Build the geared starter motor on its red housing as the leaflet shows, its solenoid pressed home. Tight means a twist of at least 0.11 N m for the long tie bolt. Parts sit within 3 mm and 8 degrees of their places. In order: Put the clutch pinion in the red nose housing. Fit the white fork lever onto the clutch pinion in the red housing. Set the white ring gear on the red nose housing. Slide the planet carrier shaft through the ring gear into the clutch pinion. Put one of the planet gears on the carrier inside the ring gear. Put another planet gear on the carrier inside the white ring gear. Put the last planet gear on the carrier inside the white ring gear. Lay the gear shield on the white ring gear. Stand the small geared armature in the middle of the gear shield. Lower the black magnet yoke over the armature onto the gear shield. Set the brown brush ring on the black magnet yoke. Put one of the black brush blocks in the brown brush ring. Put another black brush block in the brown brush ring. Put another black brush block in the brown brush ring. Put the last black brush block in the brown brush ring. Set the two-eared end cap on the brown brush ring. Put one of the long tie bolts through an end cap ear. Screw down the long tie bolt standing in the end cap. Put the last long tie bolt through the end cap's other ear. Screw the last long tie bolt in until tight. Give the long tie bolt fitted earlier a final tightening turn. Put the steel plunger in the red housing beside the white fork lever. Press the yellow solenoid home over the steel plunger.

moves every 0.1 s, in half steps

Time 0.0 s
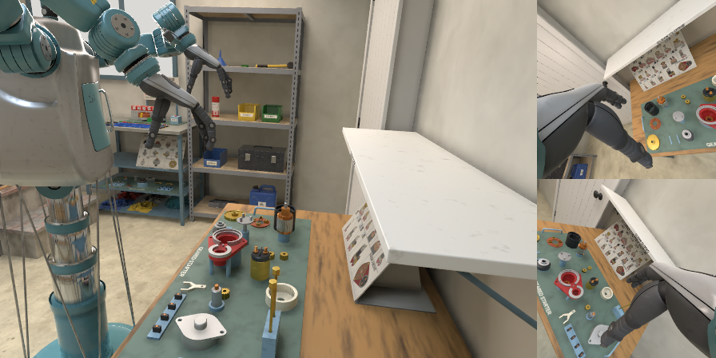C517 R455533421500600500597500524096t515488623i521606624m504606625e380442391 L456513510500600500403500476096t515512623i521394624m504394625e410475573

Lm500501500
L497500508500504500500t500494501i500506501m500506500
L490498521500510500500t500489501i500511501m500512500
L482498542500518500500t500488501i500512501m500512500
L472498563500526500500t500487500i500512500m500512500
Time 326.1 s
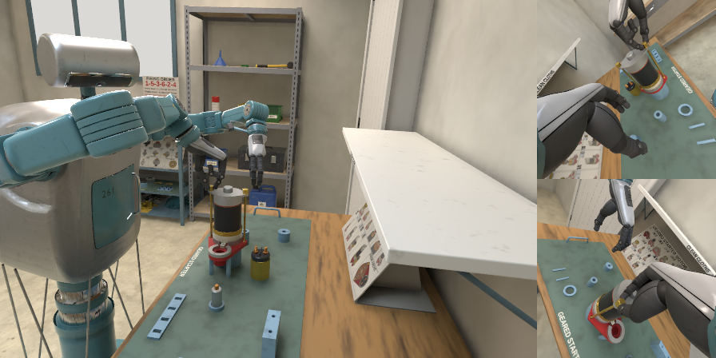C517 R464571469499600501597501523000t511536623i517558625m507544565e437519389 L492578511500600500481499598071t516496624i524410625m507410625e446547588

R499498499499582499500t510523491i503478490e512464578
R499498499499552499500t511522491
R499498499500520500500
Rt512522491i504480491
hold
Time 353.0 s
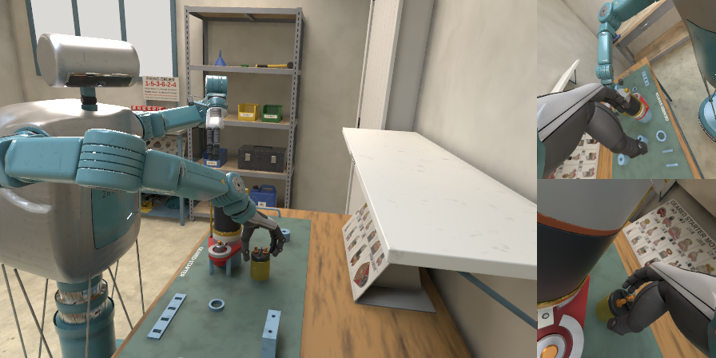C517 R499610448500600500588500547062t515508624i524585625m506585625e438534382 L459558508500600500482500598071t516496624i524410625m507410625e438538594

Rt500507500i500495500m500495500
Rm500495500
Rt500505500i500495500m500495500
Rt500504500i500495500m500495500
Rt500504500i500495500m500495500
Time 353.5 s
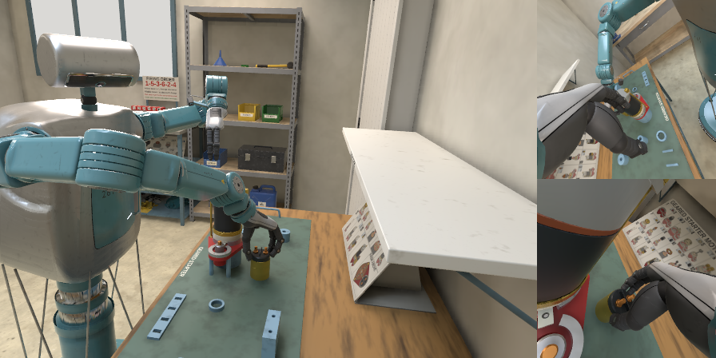C517 R499610448500600500588500547047t516516624i524577626m506577625e438534382 L459558508500600500482500598071t516496624i524410625m507410625e438538594

Ri500495500m500495500
Rt500506499m500497499
Rt501524495i499488498m500489497
Rt503539487i498481495m499482493
Rt504543485i498478494m499479493
Rt505544483i497476493m499478492
hold
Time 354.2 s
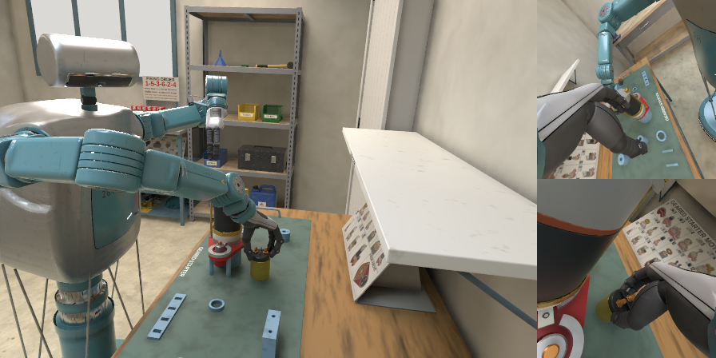C517 R499610448500600500588500547042t515518624i524575625m506575625e438534382 L459558508500600500482500598071t516496624i524410625m507410625e438538594

hold
hold
hold
R500482500
R497460500
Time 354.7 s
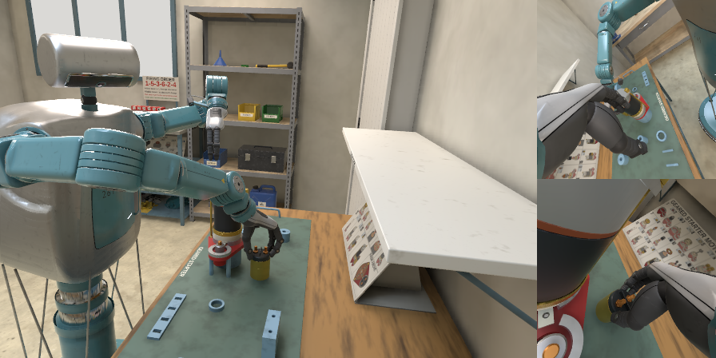C517 R499609448500600500588500547042t515518624i524575625m505575625e438534382 L460558508500600500482500598071t516496624i524410625m507410625e438538594

R493426501
R486402500
R482386501500502500500e475434488
R475388502500502500500e472436491
R452402502500502500500e463440483
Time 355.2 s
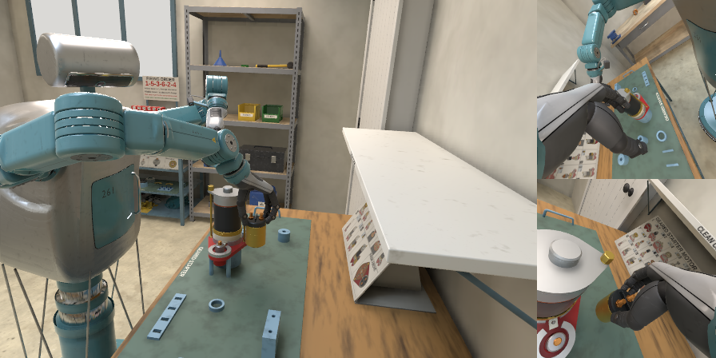C517 R494584448500600500589500546042t515518624i524575625m505575625e433521379 L459558508500600500482500598071t516496624i524410625m507410625e438538594

R426424499500504500500
R407456499500506500500
R401490501
R428522500499504501500
R463536499e500506497
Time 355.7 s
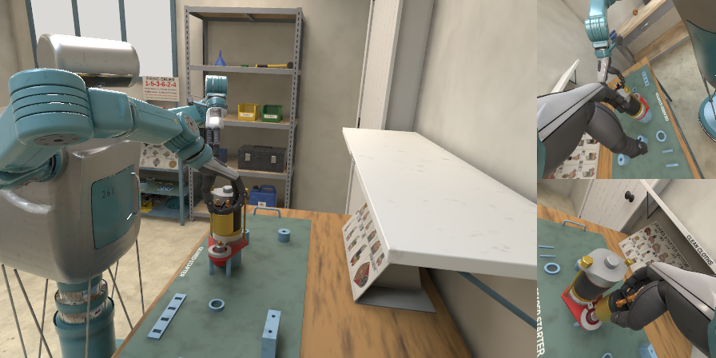C517 R474580448500600500591500542042t515518624i524575625m505575625e424513372 L459558508500600500482500598071t516496624i524410625m507410625e439539594

R489528500e504504501
R496508501501500501500
hold
hold
hold
hold
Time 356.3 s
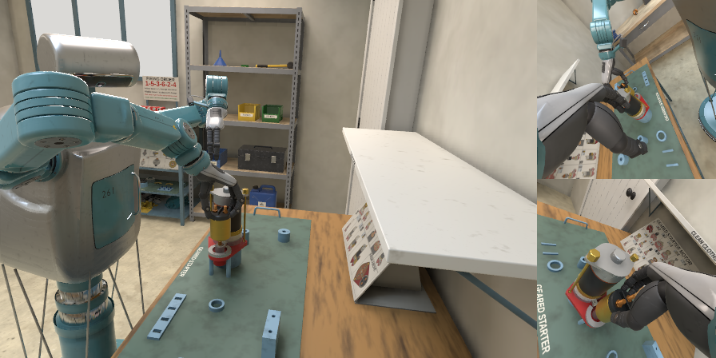C517 R473582448500600500591500542042t515518624i524575625m505575625e424514372 L459558508500600500482500598071t516496624i524410625m507410625e438538594

hold
R499500501500502500500
R500504503500506500500
R499508501500506503500
R499508501
R500510500
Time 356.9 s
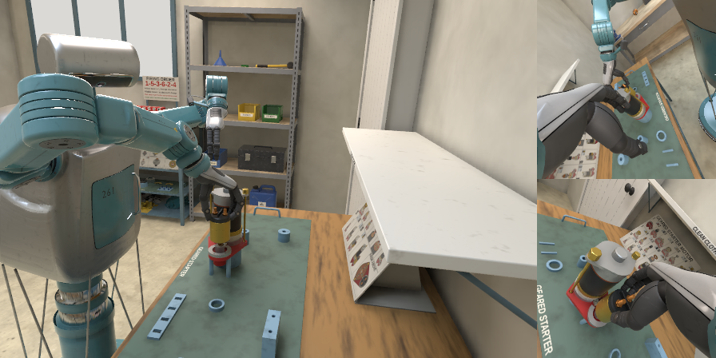C517 R472584449498600500592501539042t515518624i524575625m505575625e425515373 L459558508500600500482500598071t516496624i524410625m507410625e438538594

R500508500
R500504500
hold
hold
hold
R499506501
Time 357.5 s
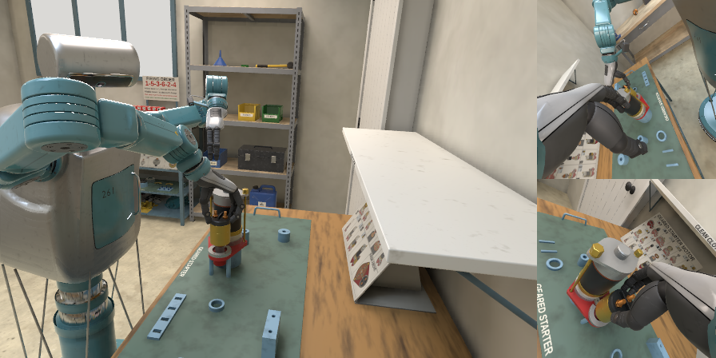C517 R473586449498600500592501539042t515518624i524575625m505575625e426516373 L459558508500600500482500598071t516496624i524410625m507410625e438538594

R499518501
R497526500
R500524500
R500514500
hold
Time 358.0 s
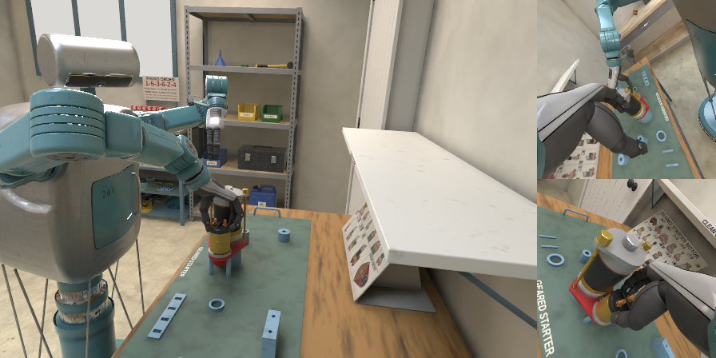C517 R473592449498600500592501539042t515518624i524575625m505575625e428519373 L459558507500600500482500598071t516496624i524410625m507410625e438538594

hold
hold
R500504500
R500512500
R500516500e504502504
R500522500
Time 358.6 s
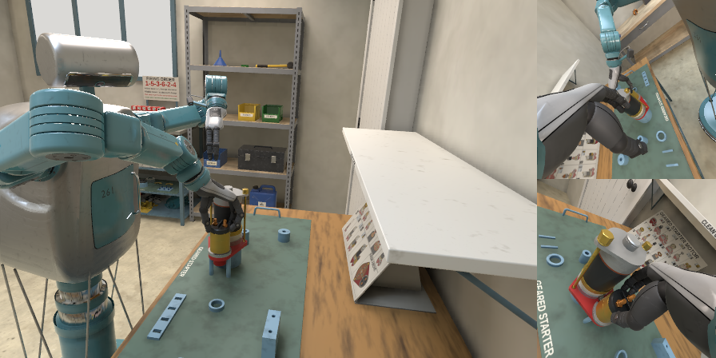C517 R473592449499600500592501539042t515518624i524575625m505574625e428519373 L459558507500600500482500598071t516496624i524410625m507410625e438538594

R500528500
R499532499
R499530499
R499530499
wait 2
R497520497
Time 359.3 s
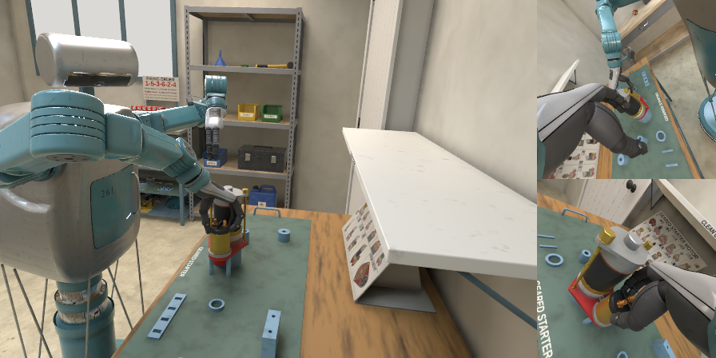C517 R473593449500600501592499539042t515516624i523573624m505573623e428520373 L459558508500600500482500598071t516496624i524410625m507410625e438538594

R497510497
R499502499
R499494499
R499494499
R499494499500500500500
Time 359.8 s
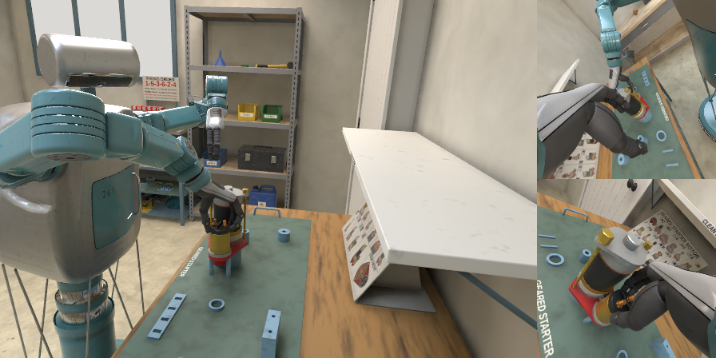C517 R473592449499600500592501539042t516517624i524574625m505574624e428520373 L459558508500600500482500598071t516496624i524410625m507410625e438538594

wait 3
R500498500t501524495i499489498m500489497
Rt500499500i500499500m500499500
Ri500501500m500501500
Rt500499500i500502500m500502500
R497500500t500499500i500502500m500502500
Rt500498500i500502500m500502500
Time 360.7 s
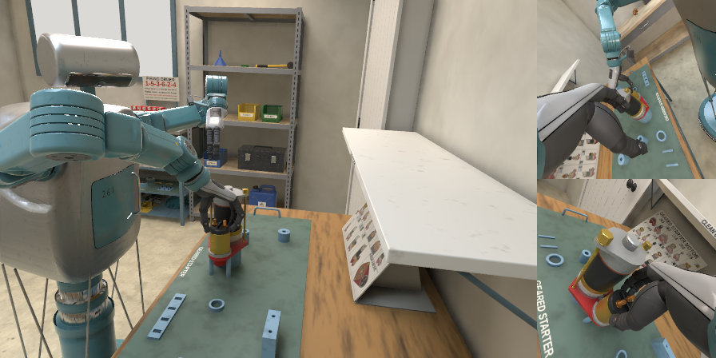C517 R473592449499600500592501539048t516514624i524577625m505576625e428519373 L459558508500600500482500598071t516496624i524410625m507410625e438538594

Rt500493499i500508500m500508500
Rt500496500m501509500
Rt500498500i500505500m501505500
Rt500501500i500499500m501500500
Ri500498500
hold
Rt500501500
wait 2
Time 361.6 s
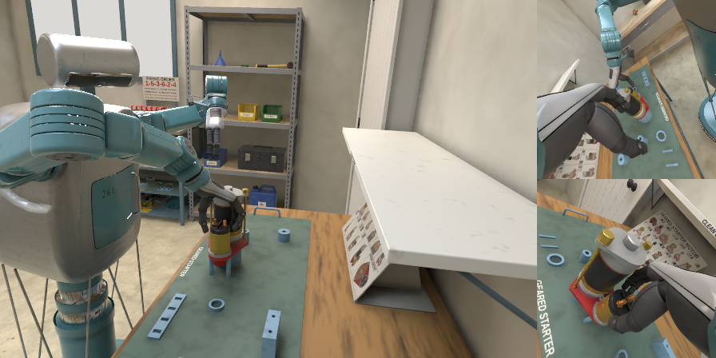C517 R472592449499600500592501539057t515511624i524582625m506583625e428519373 L459558508500600500482500598071t516496624i524410625m507410625e438538594

R500482500
R500464500
R499450499
R493448493t500497500i500503500m500502500e476466495
R471454478t500493500i500507500m500506500
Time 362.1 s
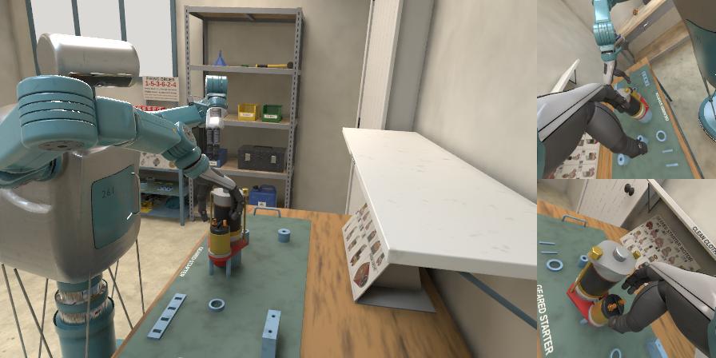C517 R472583448499600500592501539057t515511624i524582625m506583625e425514372 L459558508500600500482500598071t516496624i524410625m507410625e438538594

R445462461
R429466447
R424470445
R437478455
R455486468
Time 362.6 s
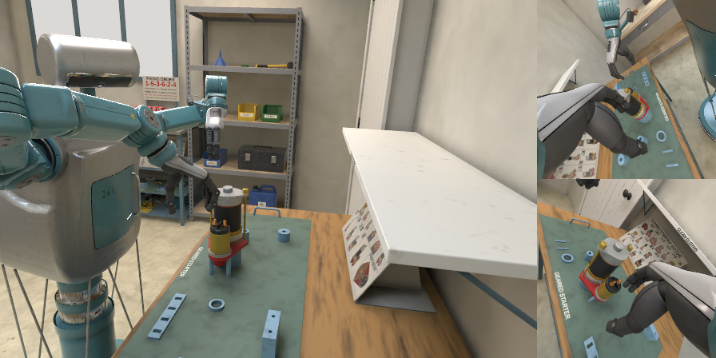C517 R455575436499600501592500539069t515504624i524589625m506589625e408513359 L459558507500600500482500598071t516496624i524410625m507410625e439539594

R476492484
hold
hold
hold
hold
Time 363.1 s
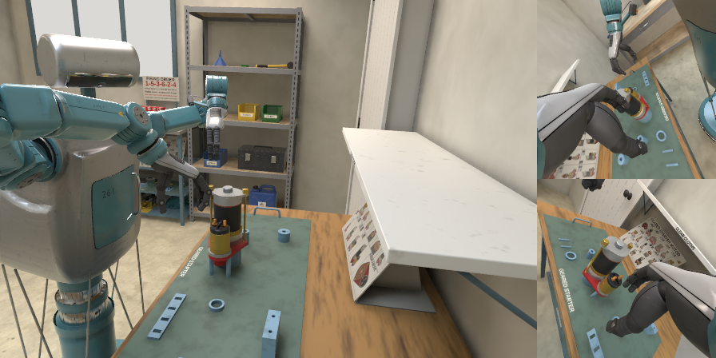C517 R452574434499600500592501539069t515504624i524589625m506589625e404513356 L459558508500600500482500598071t516496624i524410625m507410625e439539594

hold
hold
hold
hold
hold
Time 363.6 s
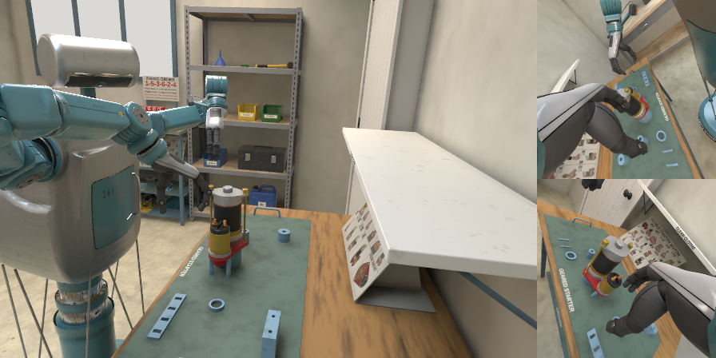C517 R452574434499600500592501539069t515504624i524589625m506589625e404513356 L459558508500600500482500598071t516496624i524410625m507410625e439538594

hold
hold
hold
hold
hold
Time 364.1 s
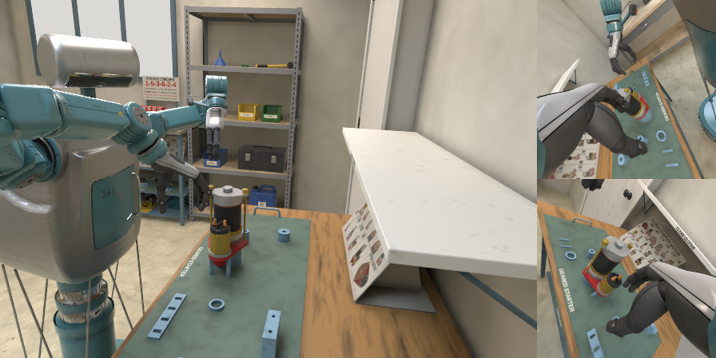C517 R452574434499600500592501539069t515504624i524589625m506589625e404513356 L459558508500600500482500598071t516496624i524410625m507410625e439538594

done
